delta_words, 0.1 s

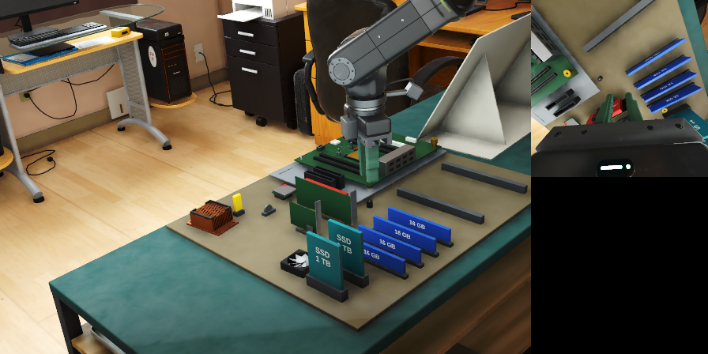R 135 561 1159, 0 100 1, 25 1 -97, 22. Base. Camera 670, -4 43 90, 100 10 0

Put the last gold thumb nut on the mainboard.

R left 5 up 5 near 34 ccw 10 B500500500
